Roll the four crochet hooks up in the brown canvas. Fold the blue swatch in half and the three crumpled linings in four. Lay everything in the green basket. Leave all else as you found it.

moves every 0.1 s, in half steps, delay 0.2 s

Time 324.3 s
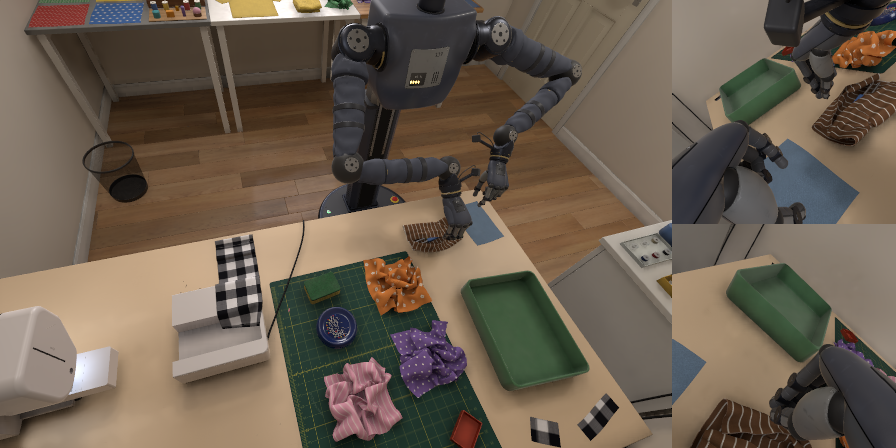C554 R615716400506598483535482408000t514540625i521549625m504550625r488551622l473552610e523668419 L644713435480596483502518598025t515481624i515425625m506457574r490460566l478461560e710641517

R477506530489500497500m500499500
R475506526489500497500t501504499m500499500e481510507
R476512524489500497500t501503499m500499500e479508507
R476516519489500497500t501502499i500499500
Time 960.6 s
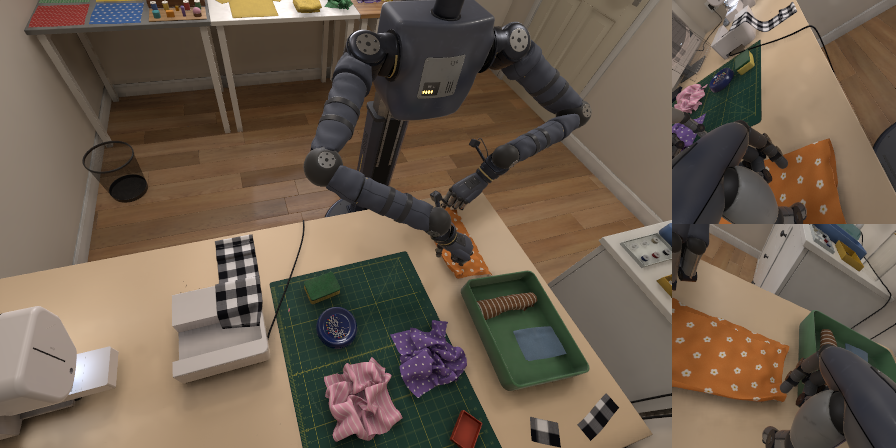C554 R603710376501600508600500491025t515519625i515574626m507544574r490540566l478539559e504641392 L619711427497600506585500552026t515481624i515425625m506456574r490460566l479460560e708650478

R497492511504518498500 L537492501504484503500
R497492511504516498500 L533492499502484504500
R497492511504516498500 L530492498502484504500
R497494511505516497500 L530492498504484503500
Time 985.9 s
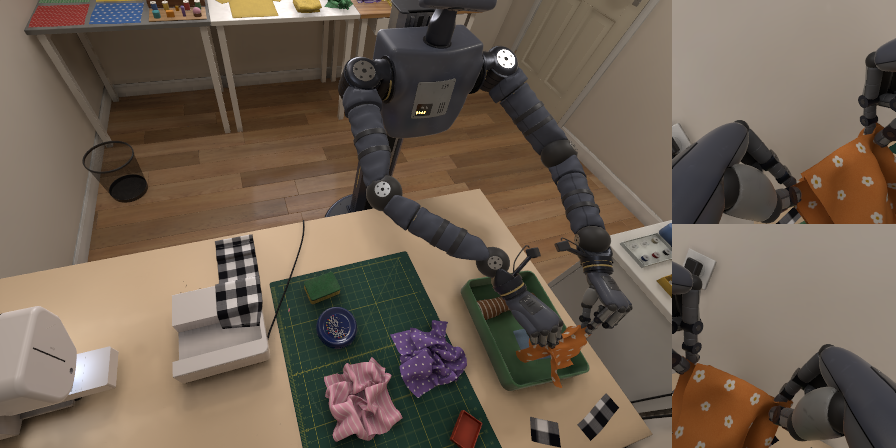C554 R640690305545578457529442424000t516540625i516555626m507545563r490543556l478541551e546665392 L670689313482578440488559580000t516465625i517452625m506455562r490457556l478458551e687665440

R500510500e496516497
hold
R498498501 L499498503
hold
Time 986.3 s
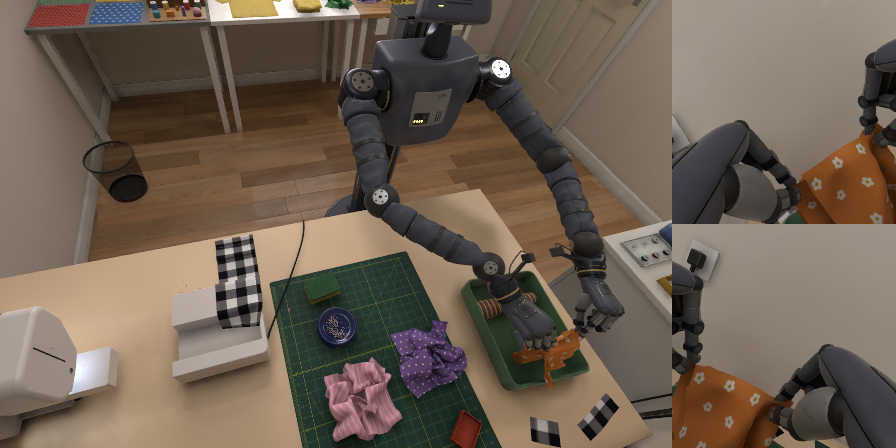C554 R640693305545578457529442424000t516540625i516555626m507545563r490543556l478541551e546669391 L670693313482578440488559580000t516465625i517452625m506455562r490457556l478458551e687670440

hold
hold
R500502496497500499500 L502502495497500499500
R503502492495500498500 L503502492495500498500
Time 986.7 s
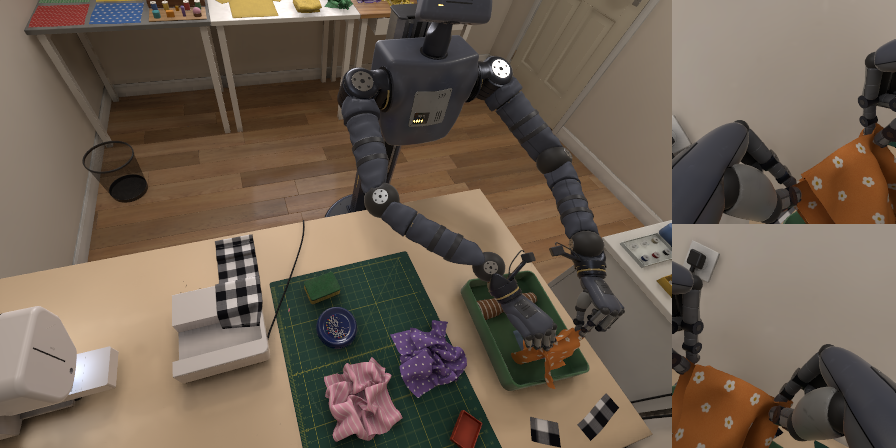C554 R640693305545578457529442424000t516540625i516555626m507545563r490543556l478541551e546669391 L670693313482578440488559580000t516465625i517452625m506455562r490457556l478458551e687670440

R503502489495500498500 L502502487493500499500
R504504487493500499500 L502504487493500499500
R504504487492500497500 L502504487492500497500
R502506487492500497500 L502506487491500496500
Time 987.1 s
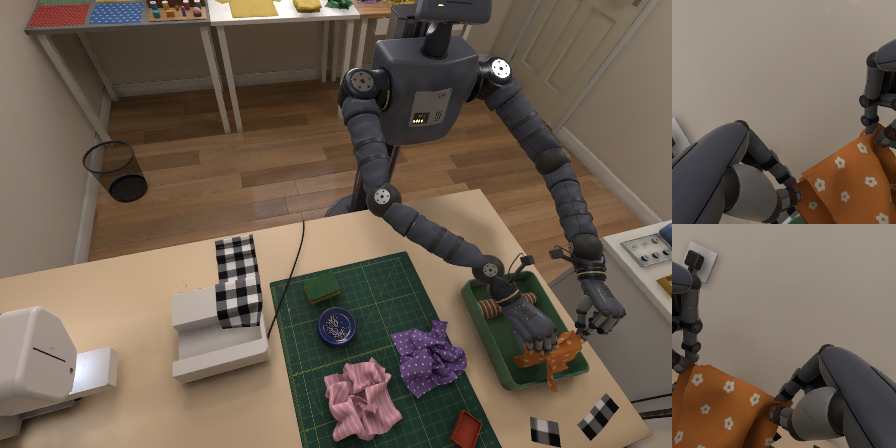C554 R641694302545576454528438427000t516540625i516555626m507545563r490543556l478541551e549670392 L670693310483576437489562577000t516465625i517452625m506455562r490457556l478458551e686670439

R503506489491500496500 L503508489492500497500
R503510492489502497500 L502510490492500497500
R501514493 L503512492493500499500
R502516495496500500500 L503516494495500498500
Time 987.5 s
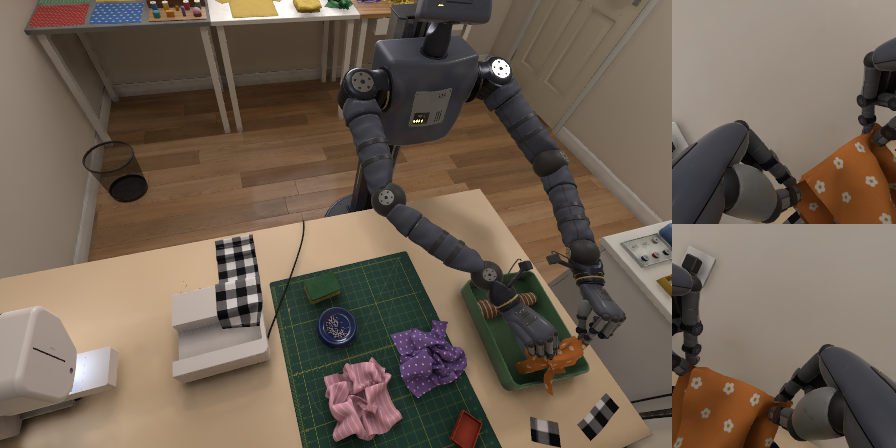C554 R642695300547572448527433431000t516540625i516555626m507545563r490543556l478541551e553673394 L671695308484572432490567574000t516465625i517452625m506455562r490457556l478458551e683671437

R501518493497500499500 L502516495
R501520497497500499500 L500518496
R500516500e506500503 L501516497
R499510503500500500500 L499512503
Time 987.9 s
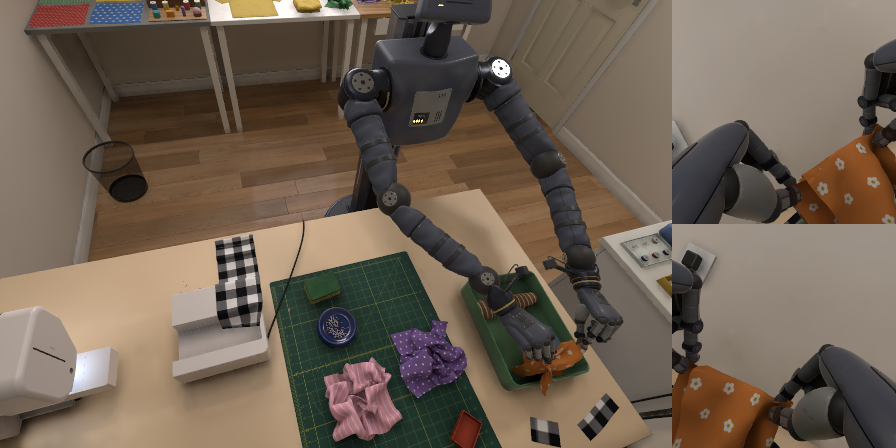C554 R642699298547570447527431433000t516540625i516555626m507545563r490543556l478541551e557674397 L671699306485570431491569572000t516465625i517452625m506455562r490457556l478458551e681671435

R496504509 L495508512501500502500
R495504521503500501500 L493504522503500501500
R491504527505500502500 L496504527
R491504527t500514495i502487495 L494502528503500501500
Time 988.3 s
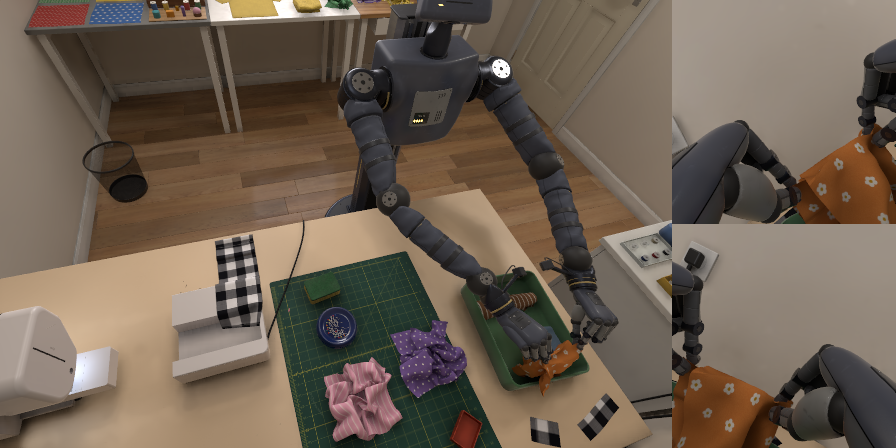C554 R642701301547571447527432432000t516540625i516555626m507545563r490543556l478541551e553675396 L671701308485571431490568573000t516465625i517452625m506455562r490457556l478458551e681674438

R492504524504500500500t500513496i502488496 L492504524505500502500
R494504523505500502500 L493504522505500502500
R495506521505500502500 L495506521505500502500
R494506519505500502500 L495504521505500502500
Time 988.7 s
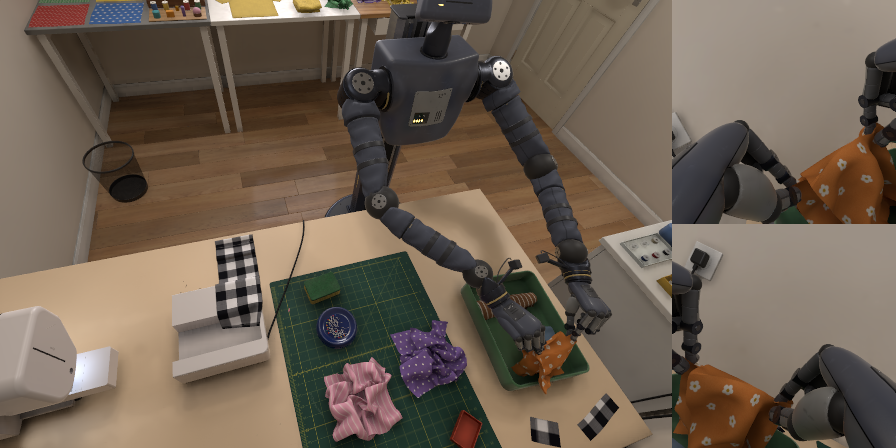C554 R640702306546573450527434430000t516540625i516555626m507545563r490543556l478541551e547678395 L670702314484573434490566575000t516465625i517452625m506455562r490457556l478458551e683680443

R496504518505500502500 L494504519505500502500
R496502518505500502500 L495502516505500502500
R495504516505498502500 L495504516
R497504515505498502500 L497504515503500501500
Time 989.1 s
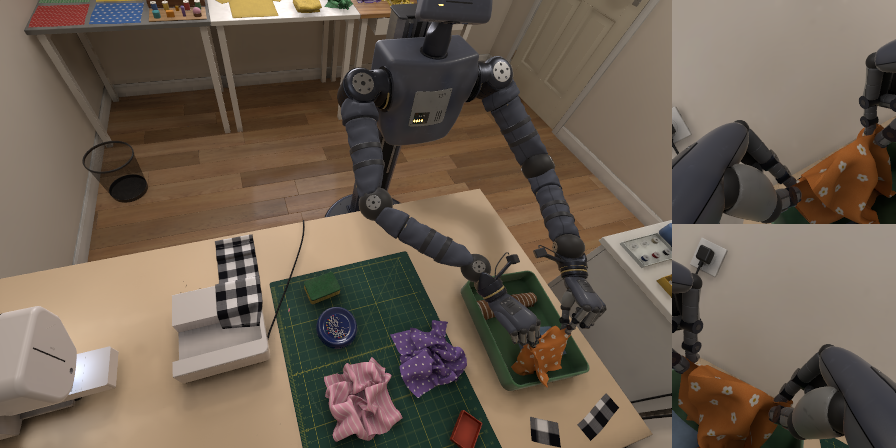C554 R639703310545575452527437427000t516540625i516555626m507545562r490543556l478541551e543679395 L668703318483575437489563577000t516465625i517452625m506455562r490457556l478458551e684683446

R496504513 L496504513504500500500
R497502511503500501500 L497502511504500500500
L497500506
R499498503
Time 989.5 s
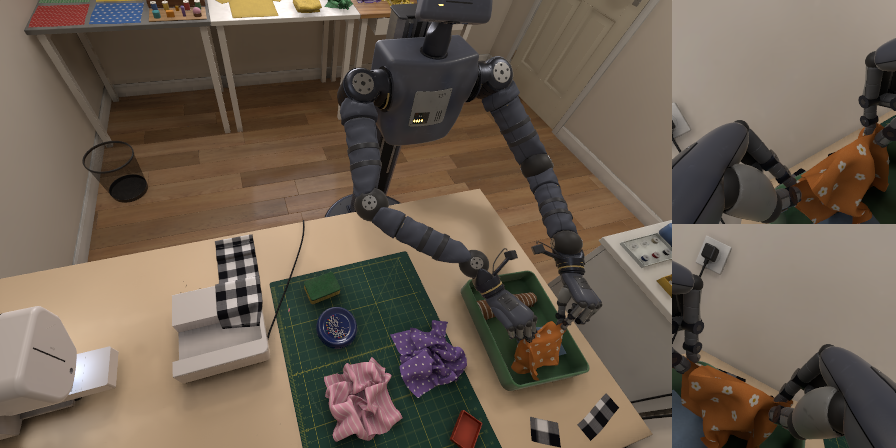C554 R638704313545577455529440425000t516540625i516555626m507545562r490543556l478541551e540679395 L668703321483577438489560579000t516465625i517452625m506455562r490457556l478458551e685684449

hold
R500500500
hold
hold
hold
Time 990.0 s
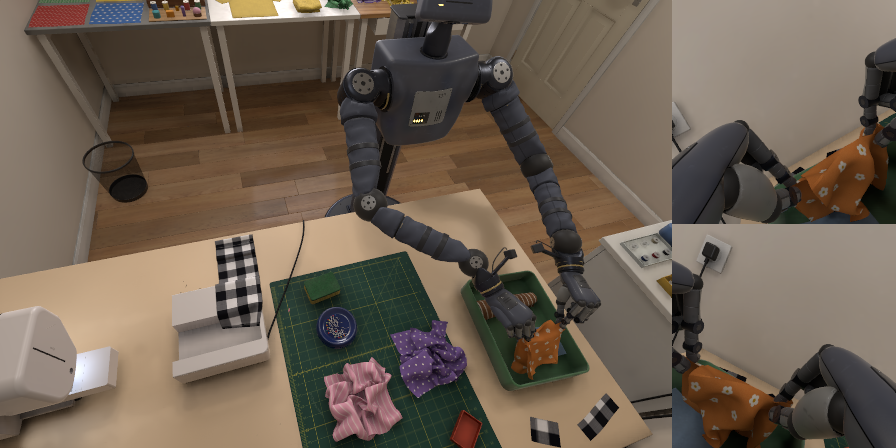C554 R638704313545577455529440425000t516540625i516555626m507545562r490543556l478541551e540679395 L668703321483577439489560579000t516465625i517452625m506455562r490457556l478458551e685684449

hold
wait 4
R500498500 L500498500
R500490500e499486498 L500490500e500490500
R500476500e499470498 L500476500e500474500
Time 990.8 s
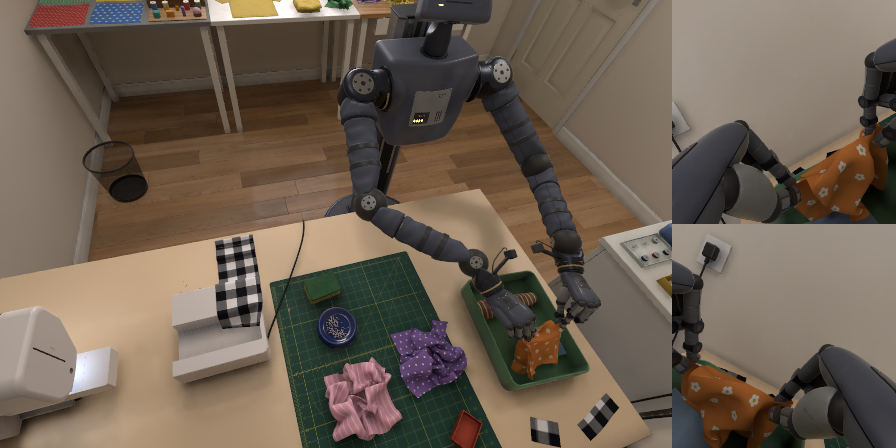C554 R638704313545577455529440425000t516540625i516555626m507545562r490543556l478541551e540679395 L668703321483577439489560579000t516465625i517452625m506455562r490457556l478458551e685684449

R498458501e499458498 L501460502e500460500
R499448503e499454498 L501448502e503454501
R498446501e498454496 L498446501e502454499
R500452500e499456498 L500450500e502456499
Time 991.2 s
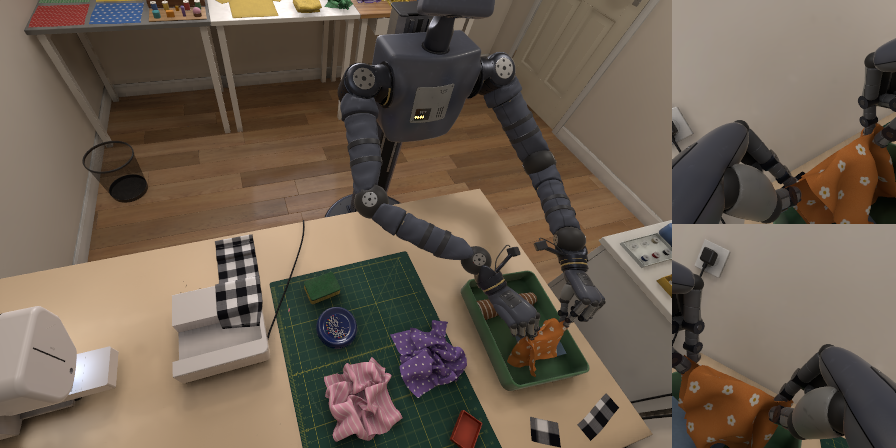C554 R638699313545577455529440425000t516540625i516555626m507545562r490543556l478541551e540674395 L668698321483577439489560579000t516465625i517452625m506455562r490457556l478458551e685679449

R500456500e499456498 L500456500e500458500
R500458500e500458500 L500458500e500458500
R500458500e500458500 L500460500e500458500
R501462502e501460502 L500460500e500460500
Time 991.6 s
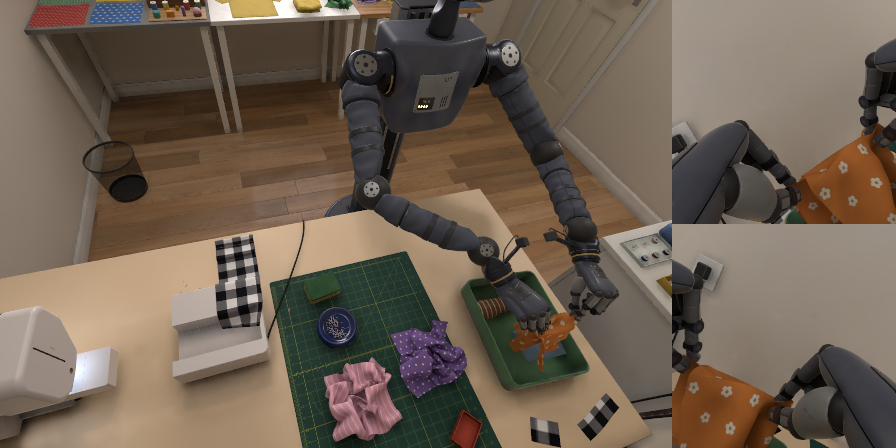C554 R638688314545577455529440425000t516540625i516555626m507545562r490543556l478541551e540664394 L668688321483577439489560579000t516465625i517452625m506455562r490457556l478458551e686670449

R500468500e501462502 L500466500e498462501
R500480500e502472504 L500480500e496470502
Le498486501
hold
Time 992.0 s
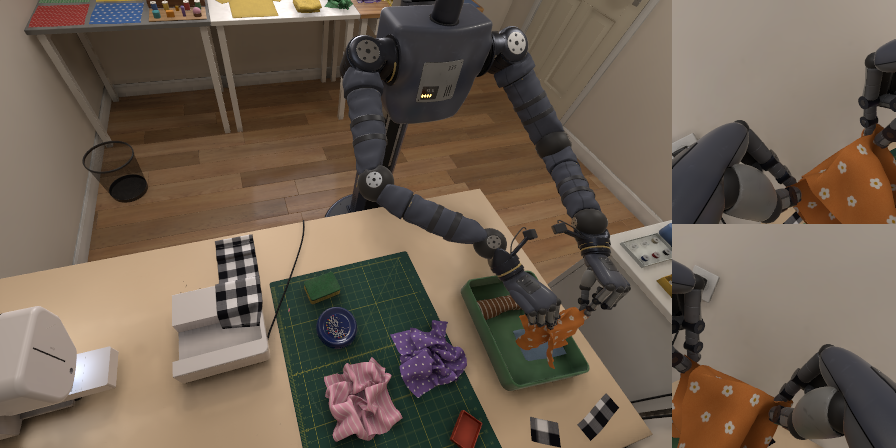C554 R638679313545577455529440425000t516540625i516555626m507545562r490543556l478541551e540654394 L668679321483577439489560579000t516465625i517452625m506455562r490457556l478458551e685659449

L500500500
hold
hold
R498498501
